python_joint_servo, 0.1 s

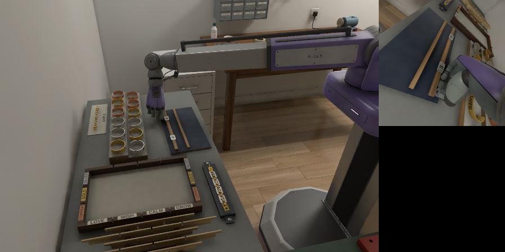R joints 21 82 317 26 -90 -108, 780 -207 5, -1 -17 -98, 8 98 -17, 0, tips 17 38 104, 19 56 103, 6 36 87, -9 32 78, -18 32 70. Torso joints 683. Base. Camera 808 822 652, -12 -82 -56, -99 15 -1
arm.servo_j([0.366, 1.432, 0.317, 0.452, -1.571, -1.890])
arm.gripper.move(0.000)
arm.move_thumb(0.017, 0.038, 0.104)
arm.move_index(0.019, 0.056, 0.103)
arm.move_middle(0.006, 0.036, 0.087)
arm.move_ring(-0.009, 0.032, 0.078)
arm.move_little(-0.018, 0.032, 0.070)
torso.move(0.683)
base.move(0.000, 0.000, 0.000)

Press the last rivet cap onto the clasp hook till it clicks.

arm.servo_j([0.366, 1.432, 0.317, 0.452, -1.570, -1.890])
arm.move_thumb(0.017, 0.039, 0.104)
arm.move_index(0.019, 0.053, 0.103)
arm.move_middle(0.006, 0.036, 0.086)
arm.move_little(-0.018, 0.033, 0.071)
